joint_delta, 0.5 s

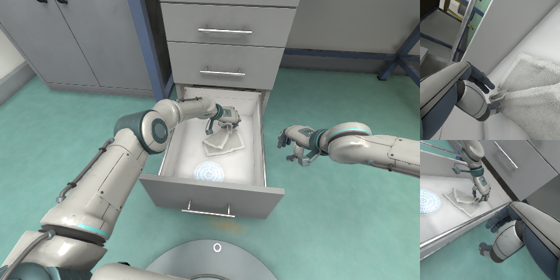R joints 142 53 25 123 -99 -27 51, 520 -155 276, 7 4 -100, 87 49 9, 33, tips 15 24 122, 21 72 123, 4 71 123, -12 72 120, -28 74 108. L joints 91 2 23 38 39 -33 -101, 731 40 125, 35 2 -94, -29 95 -9, 27, tips 15 -27 122, 21 -69 123, 4 -69 123, -13 -69 120, -28 -71 108. Torso joints 137. Camera 124 14 786, 61 12 -79, 19 -98 0

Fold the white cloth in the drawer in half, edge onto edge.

Rt500500500i500501500l500500500 L642545490733523663553499t500501500i500500500m500499500r500500500l500500500
